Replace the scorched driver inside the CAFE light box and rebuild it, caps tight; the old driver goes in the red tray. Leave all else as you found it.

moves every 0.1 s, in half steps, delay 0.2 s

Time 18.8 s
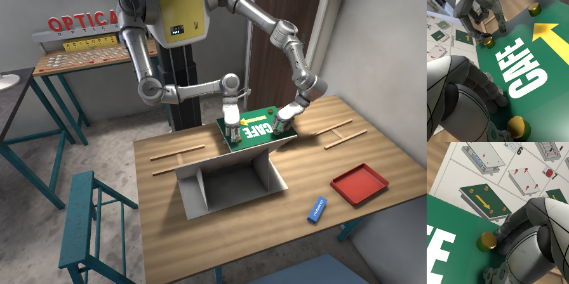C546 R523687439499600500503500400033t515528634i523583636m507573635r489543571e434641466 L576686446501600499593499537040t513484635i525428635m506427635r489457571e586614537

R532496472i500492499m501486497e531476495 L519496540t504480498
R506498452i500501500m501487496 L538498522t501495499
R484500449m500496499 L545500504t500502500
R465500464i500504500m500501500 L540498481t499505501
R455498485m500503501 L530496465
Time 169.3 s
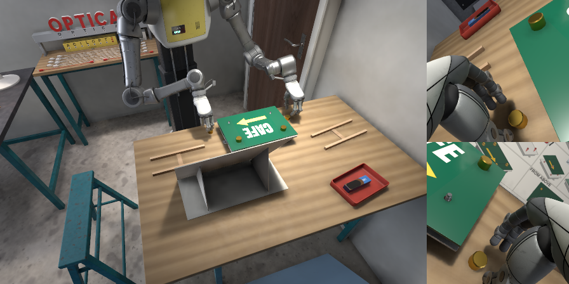C546 R491694467499600500529500404038t514524634i525578635m507578635r489543571e400668497 L598694489500600500455500589037t514476634i526423636m507422635r489457571e561666592

hold
R506510500500500497500 L493508496t500498500i500501500m500502500
R513522499t500505499i500497499m500498499r500500499 L487520490501498499500
R511526500t500501500i500499500m500499500r500500501 L487524490
R506524500t500503500i500498500m500499500r500500499 L493522496500500500500
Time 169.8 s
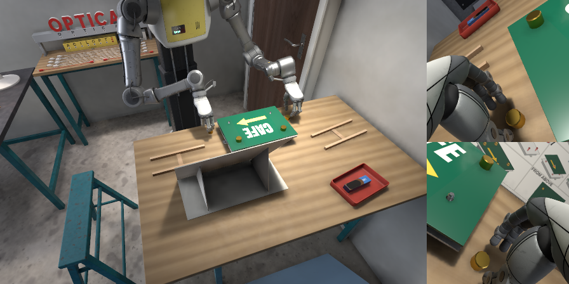C546 R492695466500600500529500404037t514524634i525578635m507578635r489543571e400669497 L598696489500600500455500589036t514475634i526423636m507423635r489457571e560667592

R501522501t500508499i500496500m500496500r500500498 L497522500
R499518501t500499500i500499500m500499500r501500500 L497518500
R499510501i500501500r500500501 L499510501
hold
hold
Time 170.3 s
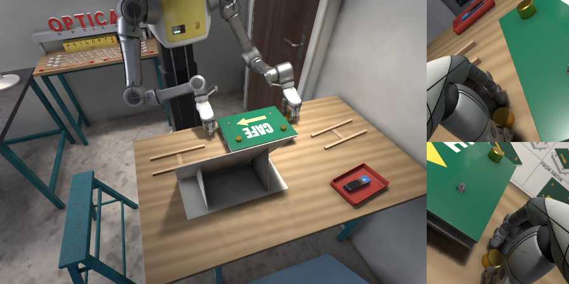C546 R494702467500600500529500404029t515529633i525574635m507574635r490543570e400669499 L597702488500600500455500589034t514474634i526424636m507424635r489457571e557668591

Rt500501500i500499500m500499500 Lt500498500i500502500m500502500
Rt501504500i500495500m500496500 Lt501495500i500506500m500505500
Rt501508500i500492500m500492500 Lt501495500m500505500
Ri500496500m500497500 Lt501495500i500506500m500505500
Rt500503500m500499500r500500499 L497498500t501496500i500506500m500505500
Rt500508498i500497499m500497499r500500497 Lt500498500m500505500
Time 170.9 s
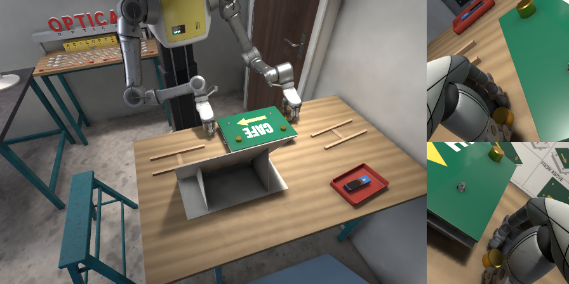C546 R494702466500600500529500404023t515530634i525570635m507570635r489544571e400669499 L597702488500600500455500589025t515470634i526429636m506429635r489457571e557668591

Rt501514496i499492498m500493498 Lt500494498i499503499m500502499r500500499
Rt501514496r500500497 Lt501487496i498505498m500503498r500500497
R497496500500498500500t501514496i499491497m500492497r500500497 L499496501t502482494i498507497m500505497
R499480501500492500500t501514496r500500497e495492480 L499490501t501484495m500506497r500500497
R499460501500484500500t501514496i499491498r500500497 L499482501t501484495i499510497m500508497r500500497
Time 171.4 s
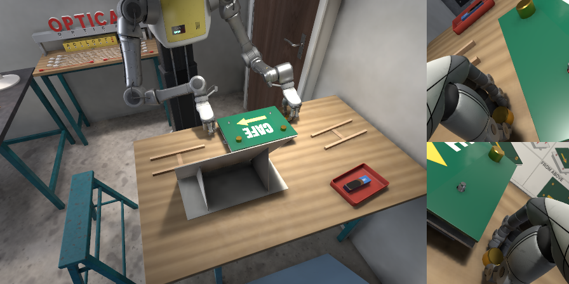C546 R494702466500600500529500404019t516533633i525569635m507569635r489544568e400670499 L597702488500600500455500589019t516467634i525431636m507432635r489457569e557668591

R499436501500476500500t501515496i499492498m499494498r500501497 L497478500t501485496r500500497
R497422500500468500500t501515496r500501497 L499478501t501485496r500500497
R500420500500464500500t501515496r500501497e488466445 L499474501500502500500t501486496m500506498r500499497
R503430500500464500500t501515496 L499468501t501484495r500499497
R510456502500464500500t501515496r500501498 L499464501t501484495r500499497
